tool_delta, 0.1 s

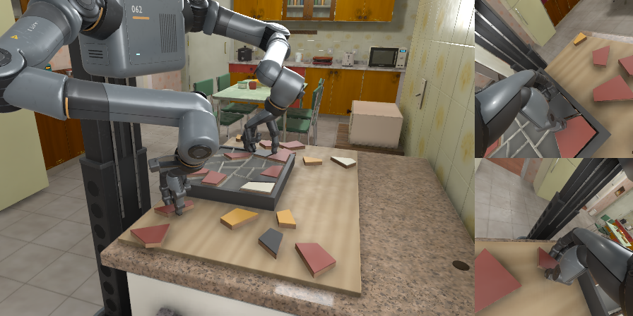R -139 384 685, -1 100 2, -52 -2 85, 24, tips 16 25 124, 25 66 125, 6 65 124, -13 40 63. L 83 345 977, 12 99 -2, 84 -11 -53, 60, tips 16 -8 123, 27 -85 125, 6 -85 125, -13 -40 66. Base. Camera 414, 1 36 93, 100 -2 0

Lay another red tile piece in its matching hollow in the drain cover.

R499500486500500501485t502514497i499491498m500495498r500500497 L503502489500500499501t500500500i501500500m500500500r500500501 B500500500
